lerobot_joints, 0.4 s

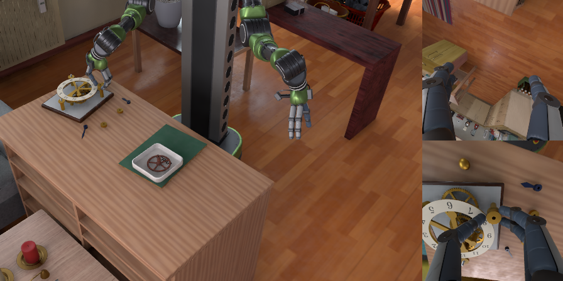R joints -12 3 92 -40 -98 -88, 482 -204 885, 0 0 -100, -10 99 0, 23, tips 0 -20 145, 12 19 147, -12 20 147. L joints 41 35 74 -29 -110 -44, 532 685 1057, 33 34 -88, -94 6 -33, 126, tips 0 75 145, 12 -74 147, -12 -74 147. Torso joints 746. Base. Camera 1761 930 2073, -67 -32 -67, -46 89 4
{"right_j1.pos": -12.2, "right_j2.pos": 2.9, "right_j3.pos": 92.4, "right_j4.pos": -39.9, "right_j5.pos": -98.0, "right_j6.pos": -88.3, "right_grip.pos": 18, "right_thumb_x.pos": 0.0, "right_thumb_y.pos": -20.5, "right_thumb_z.pos": 144.8, "right_index_x.pos": 11.5, "right_index_y.pos": 19.1, "right_index_z.pos": 146.8, "right_middle_x.pos": -11.5, "right_middle_y.pos": 19.6, "right_middle_z.pos": 146.5, "left_j1.pos": 40.9, "left_j2.pos": 35.1, "left_j3.pos": 73.7, "left_j4.pos": -29.2, "left_j5.pos": -110.2, "left_j6.pos": -43.8, "left_grip.pos": 100, "left_thumb_x.pos": 0.0, "left_thumb_y.pos": 75.2, "left_thumb_z.pos": 145.4, "left_index_x.pos": 11.5, "left_index_y.pos": -74.1, "left_index_z.pos": 146.5, "left_middle_x.pos": -11.5, "left_middle_y.pos": -74.1, "left_middle_z.pos": 146.5, "t1.pos": 746.5, "forward.pos": 0.0, "left.pos": 0.0, "turn_left.pos": 0.0}

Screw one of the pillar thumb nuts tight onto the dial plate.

{"right_j1.pos": -8.1, "right_j2.pos": -5.8, "right_j3.pos": 101.8, "right_j4.pos": -24.4, "right_j5.pos": -64.3, "right_j6.pos": -140.0, "right_grip.pos": 17, "right_thumb_x.pos": 0.0, "right_thumb_y.pos": -20.8, "right_thumb_z.pos": 145.9, "right_index_x.pos": 11.5, "right_index_y.pos": 17.4, "right_index_z.pos": 146.4, "right_middle_x.pos": -11.5, "right_middle_y.pos": 17.6, "right_middle_z.pos": 146.6, "left_j1.pos": 40.9, "left_j2.pos": 35.2, "left_j3.pos": 73.5, "left_j4.pos": -29.2, "left_j5.pos": -110.1, "left_j6.pos": -43.7, "left_grip.pos": 100, "left_thumb_x.pos": 0.0, "left_thumb_y.pos": 75.2, "left_thumb_z.pos": 145.4, "left_index_x.pos": 11.5, "left_index_y.pos": -74.1, "left_index_z.pos": 146.5, "left_middle_x.pos": -11.5, "left_middle_y.pos": -74.1, "left_middle_z.pos": 146.5, "t1.pos": 746.5, "forward.pos": 0.1, "left.pos": -0.1, "turn_left.pos": 0.0}
